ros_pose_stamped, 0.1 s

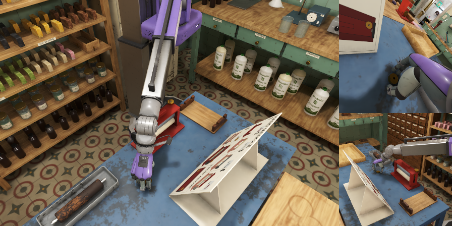R 400 -759 17, -1 3 -100, 41 -91 -3, 40, tips 15 20 122, 24 75 123, 6 75 123, -8 31 78, -18 33 70. Base. Camera 689 -1092 852, -35 60 -72, 85 53 2
pose: {position: {x: 0.4004, y: -0.7585, z: 0.0171}, orientation: {x: -0.978, y: -0.209, z: 0.002, w: 0.017}}
gripper: {position: 0.0398}
thumb: {thumb_x: 0.0152, thumb_y: 0.0201, thumb_z: 0.1216}
index: {index_x: 0.0242, index_y: 0.0751, index_z: 0.1232}
middle: {middle_x: 0.0062, middle_y: 0.0748, middle_z: 0.1225}
ring: {ring_x: -0.0084, ring_y: 0.0313, ring_z: 0.0784}
little: {little_x: -0.0182, little_y: 0.0327, little_z: 0.0700}
base: {forward: 0.0000, left: 0.0000, turn_left: 0.000}

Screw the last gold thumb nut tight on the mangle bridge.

pose: {position: {x: 0.4004, y: -0.7586, z: 0.0172}, orientation: {x: -0.978, y: -0.209, z: 0.002, w: 0.017}}
gripper: {position: 0.0354}
thumb: {thumb_x: 0.0152, thumb_y: 0.0231, thumb_z: 0.1216}
index: {index_x: 0.0242, index_y: 0.0691, index_z: 0.1222}
middle: {middle_x: 0.0062, middle_y: 0.0718, middle_z: 0.1225}
ring: {ring_x: -0.0092, ring_y: 0.0309, ring_z: 0.0775}
little: {little_x: -0.0179, little_y: 0.0327, little_z: 0.0702}
base: {forward: 0.0001, left: -0.0001, turn_left: 0.000}
